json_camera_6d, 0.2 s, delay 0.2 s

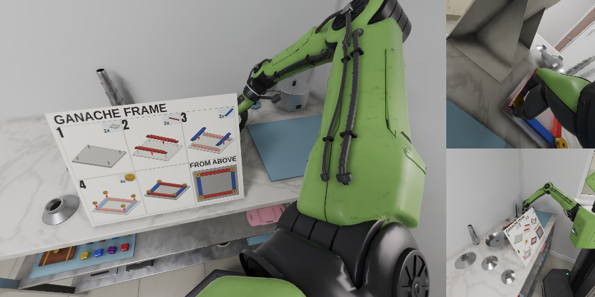R 44 -69 671, 0 67 75, -95 23 -21, 12, tips 14 27 125, 15 65 126, 7 44 70, -10 42 62. Base. Head -38 48. Camera 493, 0 -67 -74
{"arm": {"position": [0.044, -0.069, 0.671], "rotation": [0.311, 0.709, -0.633, -0.950, 0.232, -0.207], "gripper": 0.012, "thumb": [0.014, 0.027, 0.125], "index": [0.015, 0.065, 0.126], "middle": [0.007, 0.044, 0.070], "ring": [-0.010, 0.042, 0.062]}, "base": [0.000, 0.000, 0.000], "head": [-0.663, 0.839]}

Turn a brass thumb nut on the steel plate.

{"arm": {"position": [0.044, -0.069, 0.671], "rotation": [0.311, 0.709, -0.632, -0.950, 0.233, -0.206], "gripper": 0.000, "thumb": [0.012, 0.041, 0.122], "index": [0.018, 0.050, 0.122], "middle": [0.007, 0.044, 0.070], "ring": [-0.010, 0.042, 0.062]}, "base": [0.000, 0.000, 0.000], "head": [-0.662, 0.839]}
